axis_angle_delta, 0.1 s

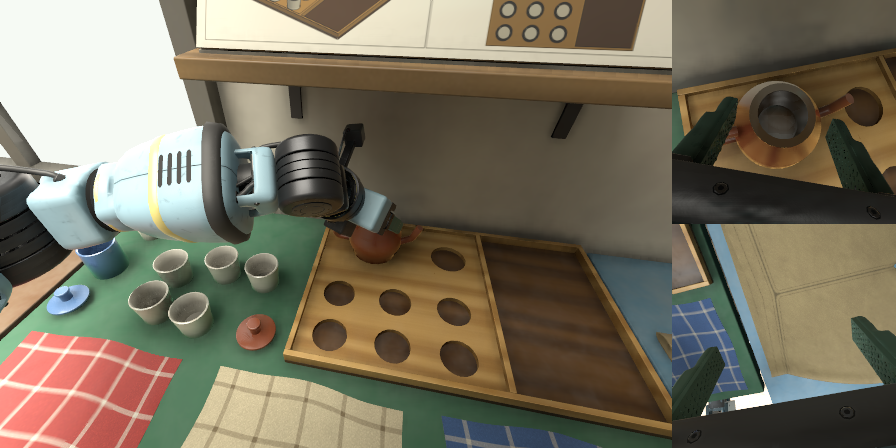R 383 -485 1026, 0 0 -100, 0 -100 0, 110. L 636 36 884, 64 -32 -70, -44 -90 0, 77. Base. Head 12 40. Camera 231 17 1205, 75 15 -64, 20 -98 0

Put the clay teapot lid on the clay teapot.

right position: 0.0 0.0 0.0
left position: -2.5 1.7 0.8; rotation: 0.00 0.00 -1.00 3.0; gripper: 7.4
base: 0.0 0.0 0.0
